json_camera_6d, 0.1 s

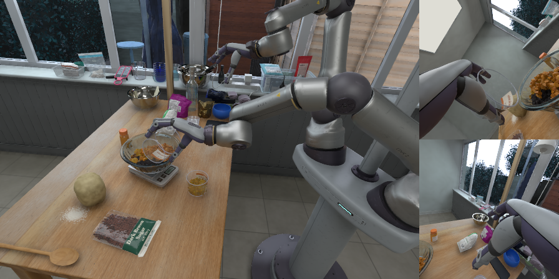R 40 -278 894, -58 62 52, -44 -78 44, 106, tips 16 -12 136, 28 115 137, 6 116 138, -18 116 134. L -153 17 723, -78 57 24, 61 79 11, 94, tips 16 5 138, 28 -110 138, 6 -102 138, -16 -100 134. Camera 651, 5 -83 -56
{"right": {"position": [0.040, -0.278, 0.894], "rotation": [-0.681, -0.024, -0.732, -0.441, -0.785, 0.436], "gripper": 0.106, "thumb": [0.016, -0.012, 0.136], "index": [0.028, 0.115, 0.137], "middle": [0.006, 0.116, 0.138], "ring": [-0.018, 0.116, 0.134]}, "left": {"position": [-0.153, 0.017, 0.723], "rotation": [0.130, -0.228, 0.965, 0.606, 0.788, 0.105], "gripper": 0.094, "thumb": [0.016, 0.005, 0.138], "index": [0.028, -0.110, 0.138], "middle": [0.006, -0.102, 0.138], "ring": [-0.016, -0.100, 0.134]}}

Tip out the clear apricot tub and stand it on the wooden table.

{"right": {"position": [0.040, -0.278, 0.894], "rotation": [-0.681, -0.025, -0.732, -0.440, -0.785, 0.436], "gripper": 0.106, "thumb": [0.016, -0.012, 0.136], "index": [0.028, 0.115, 0.137], "middle": [0.005, 0.116, 0.138], "ring": [-0.018, 0.116, 0.134]}, "left": {"position": [-0.142, 0.035, 0.713], "rotation": [0.128, -0.378, 0.917, 0.653, 0.728, 0.209], "gripper": 0.079, "thumb": [0.017, -0.012, 0.141], "index": [0.027, -0.100, 0.141], "middle": [0.005, -0.094, 0.137], "ring": [-0.017, -0.101, 0.134]}}
